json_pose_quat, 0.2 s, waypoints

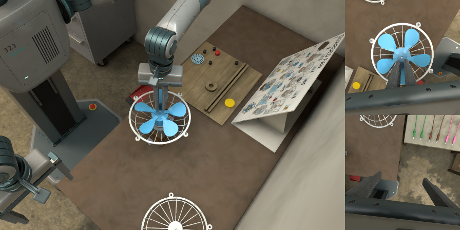R 508 -269 237, 0 0 -100, 0 -100 0, 128. L 518 160 149, 8 -11 -99, -81 -58 0, 11. Base. Camera 841 -210 952, -29 40 -87, 78 63 3
{"right": {"position": [0.508, -0.269, 0.237], "rotation": [0.000, 1.000, 0.000, -0.001], "gripper": 0.128}, "left": {"position": [0.518, 0.160, 0.149], "rotation": [0.033, 0.888, -0.455, 0.062], "gripper": 0.011}, "base": [0.000, 0.000, 0.000]}

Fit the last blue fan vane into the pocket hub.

{"right": {"position": [0.508, -0.268, 0.237], "rotation": [0.001, 1.000, 0.000, -0.001]}, "left": {"position": [0.518, 0.159, 0.141], "gripper": 0.009}}
